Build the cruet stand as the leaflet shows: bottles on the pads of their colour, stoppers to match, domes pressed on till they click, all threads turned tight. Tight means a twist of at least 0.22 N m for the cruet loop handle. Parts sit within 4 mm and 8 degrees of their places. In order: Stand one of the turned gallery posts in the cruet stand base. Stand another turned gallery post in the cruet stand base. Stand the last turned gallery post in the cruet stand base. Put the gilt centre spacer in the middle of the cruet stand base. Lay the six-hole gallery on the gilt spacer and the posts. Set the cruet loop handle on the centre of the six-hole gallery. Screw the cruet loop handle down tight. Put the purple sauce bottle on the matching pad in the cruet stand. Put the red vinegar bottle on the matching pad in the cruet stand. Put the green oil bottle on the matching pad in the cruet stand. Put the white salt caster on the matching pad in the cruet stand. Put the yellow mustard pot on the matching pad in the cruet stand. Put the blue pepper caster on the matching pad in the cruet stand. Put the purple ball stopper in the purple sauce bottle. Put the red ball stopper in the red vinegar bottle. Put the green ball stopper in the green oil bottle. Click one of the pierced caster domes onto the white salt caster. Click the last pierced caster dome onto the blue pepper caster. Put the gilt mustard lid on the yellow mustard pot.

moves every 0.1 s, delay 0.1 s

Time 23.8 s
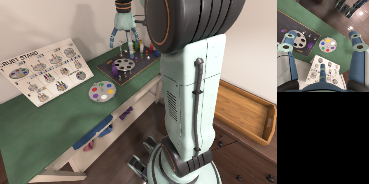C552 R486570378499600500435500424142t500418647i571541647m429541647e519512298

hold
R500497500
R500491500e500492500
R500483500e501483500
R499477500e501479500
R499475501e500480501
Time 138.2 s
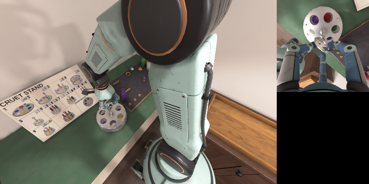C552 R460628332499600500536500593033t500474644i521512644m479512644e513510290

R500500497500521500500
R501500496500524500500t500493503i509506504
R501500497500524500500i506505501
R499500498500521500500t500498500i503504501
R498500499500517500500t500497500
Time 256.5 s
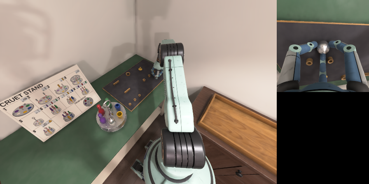C552 R541668432492599489408488463034t500475646i523512646m479512647e538570360

R500499499t500501500i499500500m502500500
R497490496t500510496i486492494m515491494
R492479491t500519490i474485485m527484484
R480475478501499500500t500519491i474485485
R469477464501498500500t500520490i473485484m526485483
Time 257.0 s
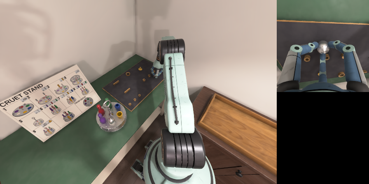C552 R538662428492599489408488463030t500478646i521511646m480511646e537565358

R462482456500498499500m526486484
R460486454499498499500t500522489i471484481m529484481
R459488453500498500500t500524487i468482478m532482478
R459489453500498500500t500525486i467481476m533482476
R459489453499498500500
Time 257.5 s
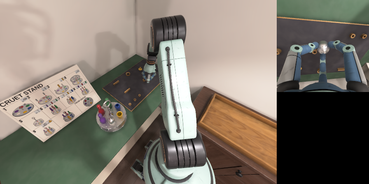C552 R517654404493599491409490460029t500478645i521511646m481511646e524540343

R460489453499498500500
R460489454500497500500
R459489453
R459489453499498500500
R459489454499498500500
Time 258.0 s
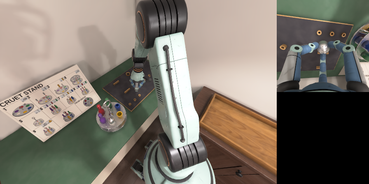C552 R495648377494599491411491456029t500478645i521511646m481511646e514525325

R459489454500498500500
R459489453500498500500
R459489454499498500500
R462489458499498500500
R471492468
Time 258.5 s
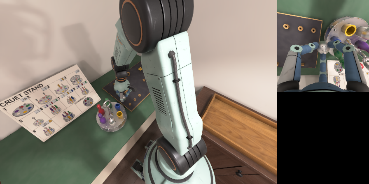C552 R473642351495600492412492452029t500479645i521511646m481511646e509517308

R481495479499499501500
R490498489
R496499496t500522488i468483479m530483479
R498499499t500517493i475487486m524486486
hold
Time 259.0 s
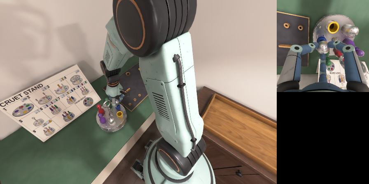C552 R466640343495599491413491451029t500478645i521511646m481511646e507515302

hold
Rt500517492
hold
hold
R501506500499500502500
R501511501497500504500
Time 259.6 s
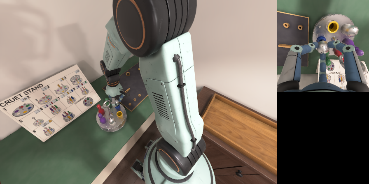C552 R466640343494599491413490451030t500478646i521511646m481511646e507515302

R501512502496500505500
R501511502496500504500
R501509501498500502500m525488486
R501508500
R500508500
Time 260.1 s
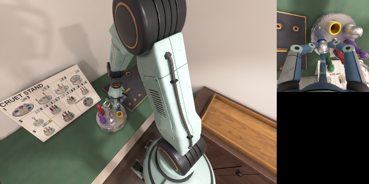C552 R466646343488598485414483452030t500478646i521511646m481511646e506518307

R500508500
R500507500
R500507500
R500509500t501520490i471485482m528485482
R500511500t501522488i468483479m531483479
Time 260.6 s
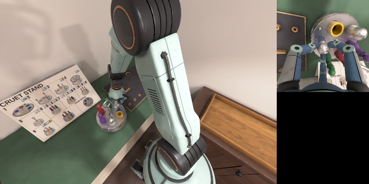C552 R466649344488598485414482452029t500479645i521512646m481512646e504519309

R499511500t500525486i467481477m533480476
R499509499t500524487
R499505499
R499500499
R500497499
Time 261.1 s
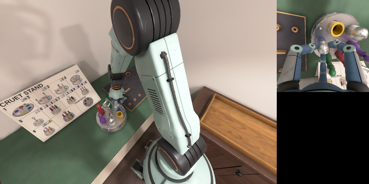C552 R466649343488598485414482452029t500479645i522512645m481512646e504519309

R500494500
R500493500t500520490i472485484m527484483
Rt500517492i475487487m524486486
hold
R500499500
hold
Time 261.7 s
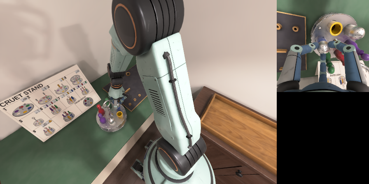C552 R466647343488598485414483452030t500479645i522512646m481512646e505518308

hold
R500504500
R500508500
R500506500
hold
Rt500520490i472485484m527484483
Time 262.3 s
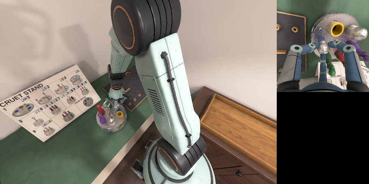C552 R466649343488598485414483452030t500479645i522512646m481512646e504519309

Rt500523488i469483481m530482480
Rt500518491i474486486m525485485
Rt500506497i491495496m509495496
Rt500499500i501501500m499501500
Rt500497500i503502500m497502500
Rt500496500i504502500m497502500
hold
Ri501500500m498501500
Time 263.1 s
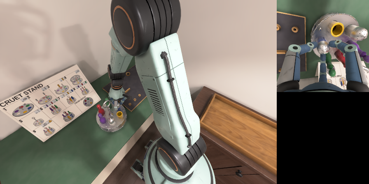C552 R466649343488598485414483452038t500474645i525513646m478514646e504519309

Rt500498500i500501500m497501500
Rt500497501i500501501m497501500
hold
R500498501t500498501
R501490502
R502481503
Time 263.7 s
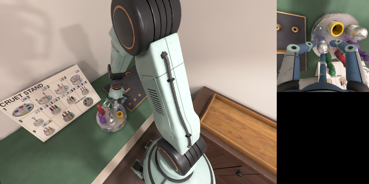C552 R467648343488598485414483452044t500471646i526515647m474515646e504519309

R503476503
R504476506500501500500
R508481520502504499500
R512487536503507497500
R515495548503508497500
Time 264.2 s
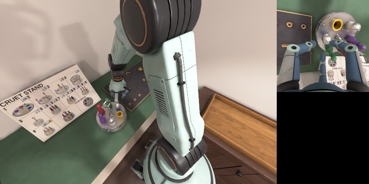C552 R469637350489599488412484455044t500470646i526515647m474515646e509515304

R518504555504509497500
R519508558505510496500
R519510557505510497500
R519511556505510497500
R520511558506510497500
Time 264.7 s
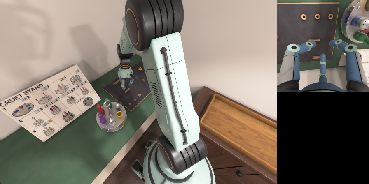C552 R479639381493600496405492471044t500470647i526515647m474515646e509523318

R519510558506509498500
R519510558506509498500
R519511557506510498500
R518511556506510498500
R519511558506510498500
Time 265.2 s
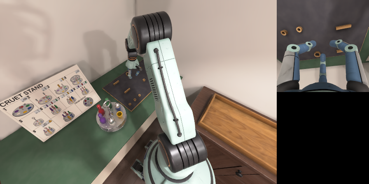C552 R490645413497600506401498489044t500470647i526515647m474515646e510536336

R519511557506509499500
R518511556506509499500
R518511554507509499500
R516514550507509499500
R514517545506508500500
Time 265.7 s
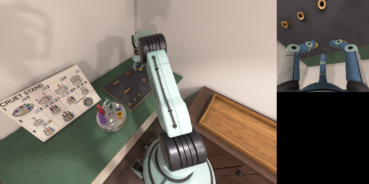C552 R500650444501599516400500506044t500470647i526515647m474515646e514558352

R509518532504506500500
R505517518503503500500
R501512509503502500500
R500506504
hold
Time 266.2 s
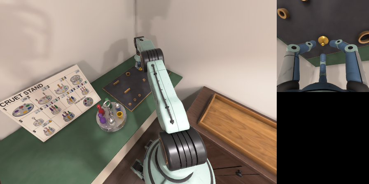C552 R504658457503598521401500514044t500470647i526515647m474515646e517577360

hold
hold
R501512503t500505500i495498500m504498500
R502523505
R501518504t500505500i495498500m504498500
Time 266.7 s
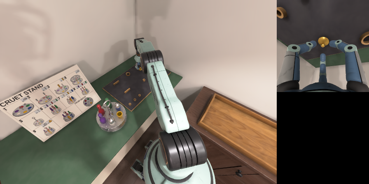C552 R504662458503598521401500514039t500473647i524514647m476514646e517580361

Rt500505500i495497500m504498500
R500500500500500500500t500505500i495497500m504498500
Rt500505500i495497500m504498500
Rt500505500i495497500m504498500
Rt500505500i495497500m504497500
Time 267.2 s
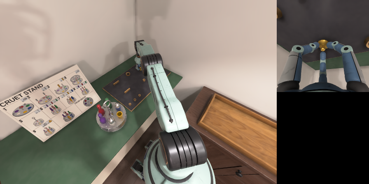C552 R504665458503598521401500514024t500481647i517510647m482511646e517585362

Rt500505500i495497499m504497500
Rt500505500i495497499m504497500
R500500500t500505500i495497500m504498500
Rt500501500m504498500
Rt500499500i495497500m500500499
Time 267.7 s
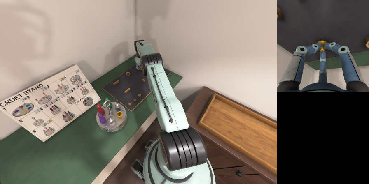C552 R504665458503598521401500514013t500487647i512507647m486508647e517584362

Rt500504498i496497497m503498498
Rt500509497i491495495m508495496
R500499500t500508497
R499490496t500507497i494497497m509494496
R497480490t500507496i494497496m510493494
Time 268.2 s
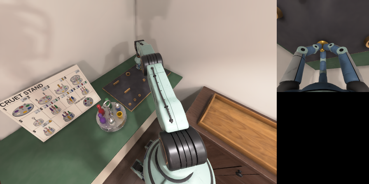C552 R504664458503598521401500514009t500488647i508505646m487508647e517584362

R493476475t500508496i493496496m511492494
R489478459t500509495i492496495m511491493
R486481448t500510495i491495495m512491493
R484486444t500511495i490495494m513490492
R484488443t500511494i489494493m514489491
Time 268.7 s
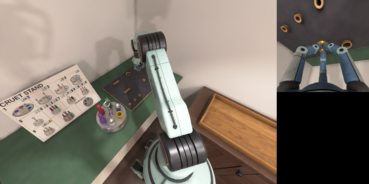C552 R499653438503598522401500514008t500488646i508504645m487508646e513555351

R484489442t500512494i488494493m515489491
R485490442t500513493i487493492m516488489
R484490442
R484489442
R484489442
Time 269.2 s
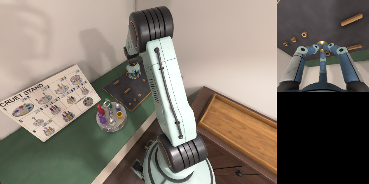C552 R491647406503598522401500514007t500489646i507504645m488508646e509532331

R484489442i488494493m516488490
R484490443
R484490443
R483489443
R484489443
